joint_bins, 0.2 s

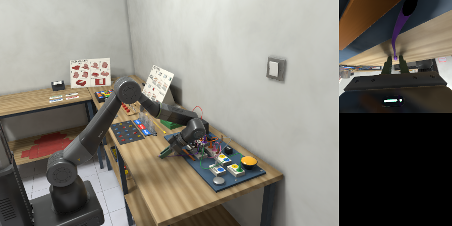R joints 8 54 62 23 108 27, 519 -43 816, -61 46 -64, -61 -80 0, 20. Torso joints 314. Base. Camera 52 -1012 1483, 44 81 -38, 87 -49 -6

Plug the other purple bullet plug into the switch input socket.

128 129 129 129 128 128 0 128 128 128 128
